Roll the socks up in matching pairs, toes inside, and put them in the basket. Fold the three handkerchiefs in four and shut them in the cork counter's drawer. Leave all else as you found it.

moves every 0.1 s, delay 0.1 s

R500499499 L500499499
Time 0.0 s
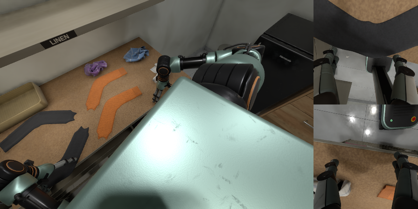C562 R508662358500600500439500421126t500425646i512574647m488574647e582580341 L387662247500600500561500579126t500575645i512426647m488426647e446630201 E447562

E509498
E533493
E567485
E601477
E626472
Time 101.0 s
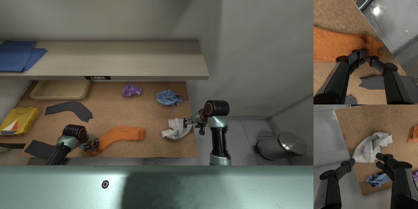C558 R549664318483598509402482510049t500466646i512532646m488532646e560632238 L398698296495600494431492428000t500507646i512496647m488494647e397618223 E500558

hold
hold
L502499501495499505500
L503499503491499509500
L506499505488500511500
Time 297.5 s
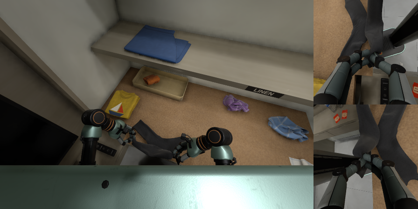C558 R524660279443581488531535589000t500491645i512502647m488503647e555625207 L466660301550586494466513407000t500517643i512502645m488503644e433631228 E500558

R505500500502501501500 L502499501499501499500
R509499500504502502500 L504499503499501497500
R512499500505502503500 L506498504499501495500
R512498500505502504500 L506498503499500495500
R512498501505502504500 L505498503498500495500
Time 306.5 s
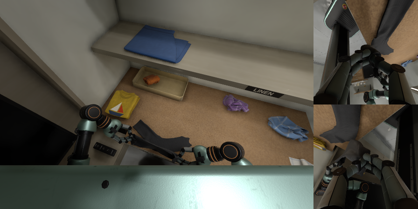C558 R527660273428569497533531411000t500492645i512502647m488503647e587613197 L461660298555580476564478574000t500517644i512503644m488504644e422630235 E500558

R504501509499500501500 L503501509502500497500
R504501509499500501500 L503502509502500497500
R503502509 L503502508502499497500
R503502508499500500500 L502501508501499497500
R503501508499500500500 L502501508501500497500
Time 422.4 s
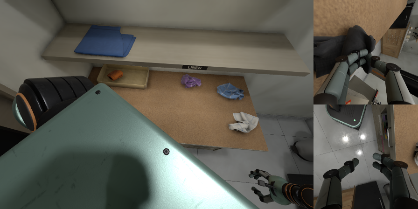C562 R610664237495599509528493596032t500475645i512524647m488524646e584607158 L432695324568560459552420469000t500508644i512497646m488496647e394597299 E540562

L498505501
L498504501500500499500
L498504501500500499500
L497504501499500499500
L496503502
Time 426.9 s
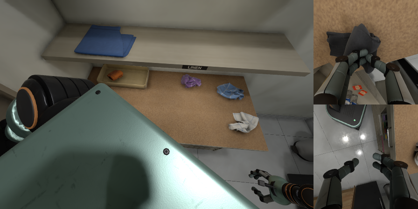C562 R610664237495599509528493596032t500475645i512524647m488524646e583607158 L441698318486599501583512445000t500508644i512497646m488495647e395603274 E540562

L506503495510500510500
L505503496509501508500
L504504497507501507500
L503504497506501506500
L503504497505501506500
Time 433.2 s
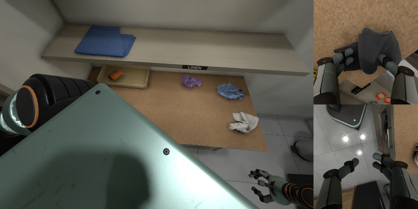C562 R610664237495599509528493596032t500475645i512524647m488524646e583607158 L434702324498600502556503417058t500538645i512463647m488463647e387592286 E540562

L500503499
L500503500
L499503500
L499503500t500501501
hold
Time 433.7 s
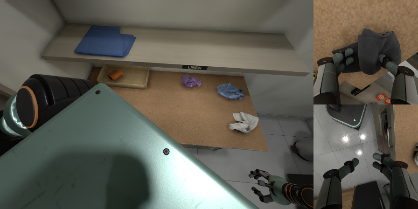C562 R610664237495599509528493596032t500475645i512524647m488524646e583607158 L435704324498600502556503417058t500538645i512463647m488463647e388594285 E540562

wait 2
Lt500501500
hold
Lt500495500i500505500m500505500
Lt500488500i500512500m500512500
Lt500488500i500512500m500512500
Lt500487500i500513500m500513500
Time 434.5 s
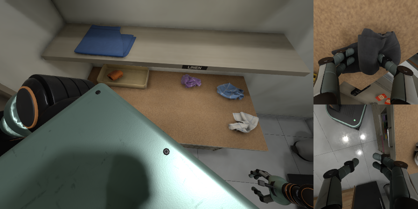C562 R610664237495599509528493596032t500475645i512524647m488524646e583607158 L434704324498600502556503417046t500533646i512470647m488470647e389594285 E540562

Lt500496499i500503499m500503499
Lt500485496i500511497m500511497
Lt500476491i500518494m500517494
Lt500473489i500520493m500519493
Lt500481492i500515495m500515495
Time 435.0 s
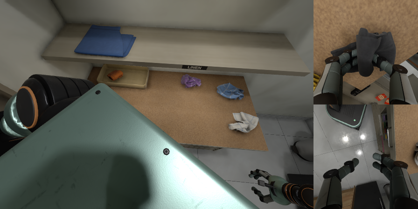C562 R610664237495599509528493596032t500475645i512524647m488524646e583607158 L434704324498600502556503417017t500518643i512483645m488484644e389594285 E540562

Lt500490497i500509498m500508498
Lt500494499i500505499m500504500
Lt500497500i500503500m500502501
Lt500499500i500502500m500501500
Lt500500501i500501501m500501501
Lt500501501i500501500m500500501
Lt500501501i500501500
Li500501500m500501500
Lt500501500
Lt500501501i500501500m500501500
Li500501500
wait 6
L501498499499499499500
L501495498498498499500
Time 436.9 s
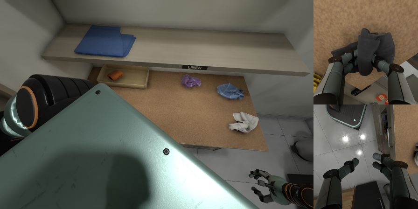C562 R610664237495599509528493596032t500475645i512524647m488524646e583607158 L434704324498600502556503417015t500516645i512484647m488484647e389594285 E540562

L502494498497498499500
L502493499497498499500
L501493499497498499500
L501493499497498499500
L502493498497497499500
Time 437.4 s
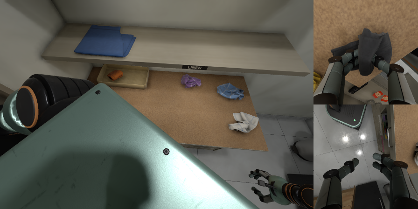C562 R610664237495599509528493596032t500475645i512524647m488524646e583607158 L435701324500600498559498419016t500518646i512484647m488484647e387591289 E540562

L502493498497497499500
L501493498497498499500
L501493499497498499500
L503494498496496498500
L505495498494494496500
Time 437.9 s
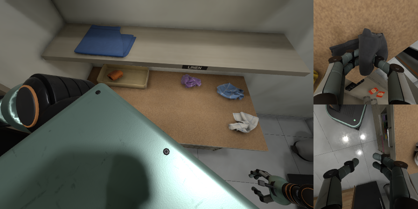C562 R610664237495599509528493596032t500475645i512524647m488524646e583607158 L436698323502600492562493422016t500518646i512484647m488485647e386587294 E540562

L505496497492493496500
L505496497492493496500
L505495497492494496500
L506495497493494495500
L506495497493493495500
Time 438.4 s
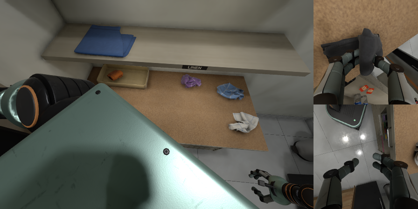C562 R610664237495599509528493596032t500475645i512524647m488524646e583607158 L439696321510598480569479431016t500518646i512484647m488485647e386585299 E540562

L505496497493493495500
L506498497494493494500
L506500496496493494500
L505501496497492493500
L505501496497492492500
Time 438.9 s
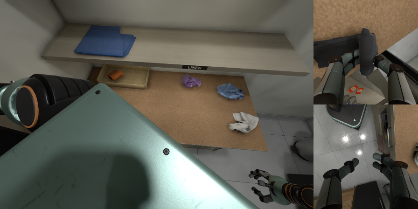C562 R610664237495599509528493596032t500475645i512524647m488524646e583607158 L443694320522593472575465443016t500518646i512484647m488485647e386583301 E540562

L505501496498493492500
L506501496498493493500
L506502496497493493500
L506501496497492492500
L506501496498492492500
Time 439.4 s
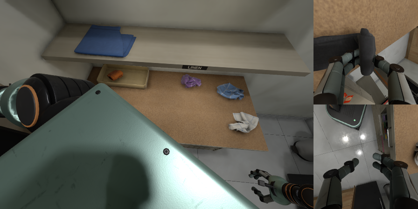C562 R610664237495599509528493596032t500475645i512524647m488524646e584607158 L446695318538588471576452456016t500518646i512484647m488485647e386584299 E540562

L505501495498493493500
L505503496498494493500
L504504497498496493500
L503504498498497493500
L503504499498497493500
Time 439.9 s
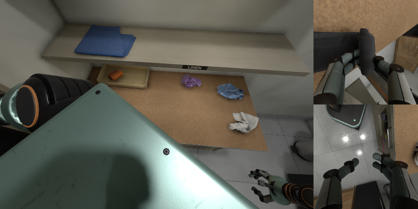C562 R610664237495599509528493596032t500475645i512524647m488524646e584607158 L449696316553581473573441467016t500518646i512484647m488485647e386588294 E540562

L504504499498497493500
L504504498498497493500
L503504498498497493500
L503504498498497494500
L502502499499498496500
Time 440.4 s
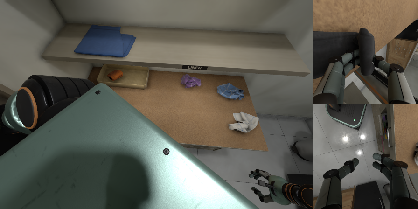C562 R610664237495599509528493596032t500475645i512524647m488524646e583607158 L451699316564572473567431473016t500518646i512484647m488485647e389594289 E540562

hold
hold
hold
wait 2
L501499499
hold
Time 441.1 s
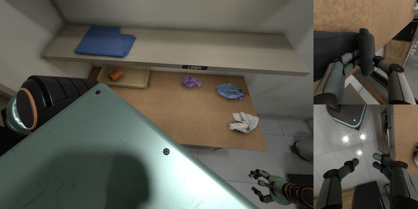C562 R610664237495599509528493596032t500475645i512524647m488524646e583607158 L452699316567569474565428475016t500518646i512484647m488485647e390596288 E540562

hold
hold
L498500500499500497500
L496501501498500494500
L495501501497500493500
L495501501497500494500
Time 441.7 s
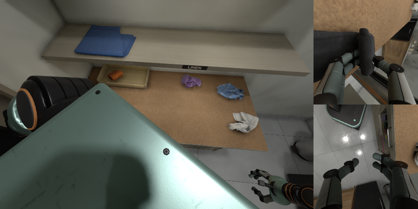C562 R610664237495599509528493596032t500475645i512524647m488524646e583607158 L451699316571565472561424476016t500518646i512484647m488485647e392598288 E540562

L495502502497500493500
L496501501498500494500
L497500500499500496500
hold
hold
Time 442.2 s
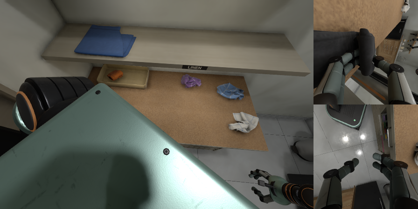C562 R610664237495599509528493596032t500475645i512524647m488524646e583607158 L449700316576557470554418479016t500518646i512484647m488485647e395602289 E540562

hold
L499499500
L499498500500500501500t500501500i500499500m500499500
L498498500t500505500i500494500m500494500
L498498500501500501500t500508500i500491500m500490500
L498498501501500501500t500507500i500491500m500491500
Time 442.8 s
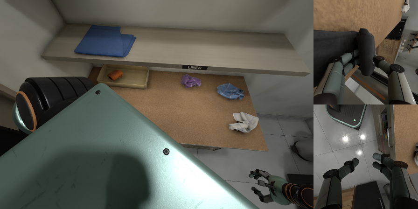C562 R610664237495599509528493596032t500475645i512524647m488524646e583607158 L449699316576558470554418479020t500520646i512483647m488483647e394601289 E540562

L498498501
L498498501500500501500
L498498500500500502500i500499500
L498498500
L498498500501500501500
